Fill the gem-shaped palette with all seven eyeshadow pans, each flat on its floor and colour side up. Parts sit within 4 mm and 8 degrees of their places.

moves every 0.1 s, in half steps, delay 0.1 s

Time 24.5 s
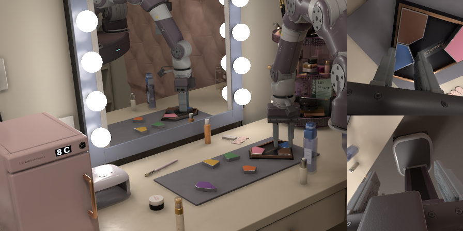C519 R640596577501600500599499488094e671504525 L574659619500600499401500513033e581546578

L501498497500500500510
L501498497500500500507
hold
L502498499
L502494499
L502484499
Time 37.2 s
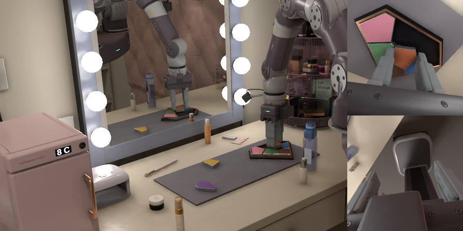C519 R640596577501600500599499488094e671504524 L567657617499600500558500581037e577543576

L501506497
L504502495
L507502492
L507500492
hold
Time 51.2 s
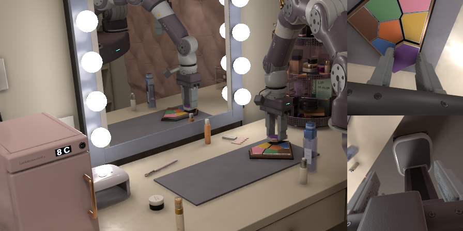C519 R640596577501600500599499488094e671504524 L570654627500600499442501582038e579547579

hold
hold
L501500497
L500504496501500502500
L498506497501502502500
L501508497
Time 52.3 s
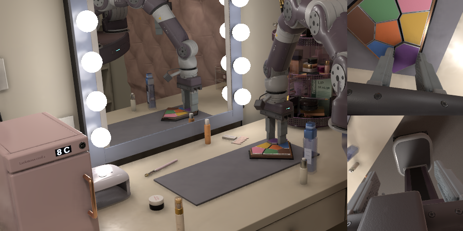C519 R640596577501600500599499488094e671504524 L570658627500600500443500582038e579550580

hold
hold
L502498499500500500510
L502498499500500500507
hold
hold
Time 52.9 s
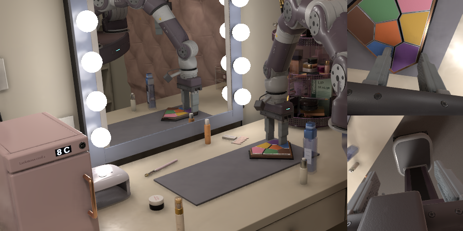C519 R640596577501600500599499488094e671504524 L570658627500600500443500582045e579550580

L501492497
L501484497
L500472496
L501460493
L497444483500500500520
L491430468
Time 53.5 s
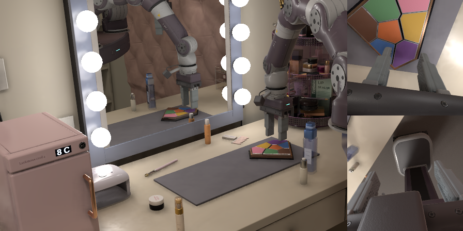C519 R640596577501600499599499488094e671504524 L570652626500600500443500582047e579543577

L485422453
L481420437
L478424432
L481434437
L486446450
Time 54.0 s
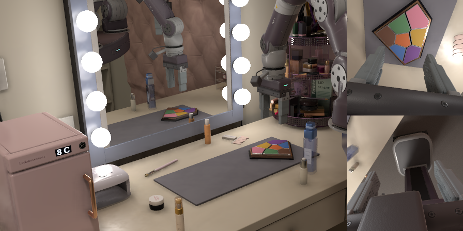C519 R640596576501600499599499488094e671504525 L565631611500600501443499582065e578525563

L492460465
L496476480
hold
L500496496
hold
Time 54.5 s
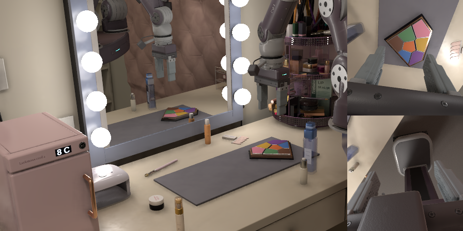C519 R640596577501600499599499488094e671504525 L563626607500600500443500582065e578520559

hold
hold
L502498499
hold
hold
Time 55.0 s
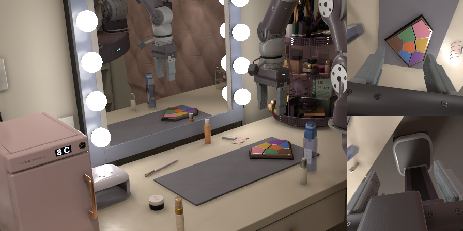C519 R640596577501600500599499488094e671504525 L563626607500600500443500582065e578520559

hold
hold
hold
hold
hold
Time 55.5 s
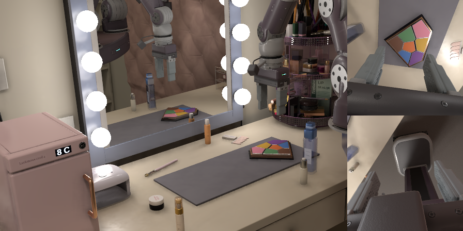C519 R640596577501600500599499488094e671504525 L563626607500600500443500582065e578520559

done
